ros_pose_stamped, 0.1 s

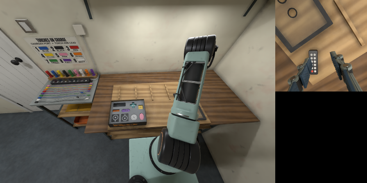R 557 -338 141, -1 0 -100, 35 94 0, 49. Base. Camera -4 130 725, 62 -4 -78, -7 -100 0
pose: {position: {x: 0.5573, y: -0.3377, z: 0.1414}, orientation: {x: -0.179, y: -0.984, z: 0.000, w: 0.005}}
gripper: {position: 0.0489}
base: {forward: 0.0000, left: 0.0000, turn_left: 0.000}

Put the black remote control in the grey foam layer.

pose: {position: {x: 0.5728, y: -0.3710, z: 0.1348}, orientation: {x: -0.251, y: -0.968, z: -0.001, w: 0.001}}
base: {forward: -0.0001, left: 0.0002, turn_left: 0.000}
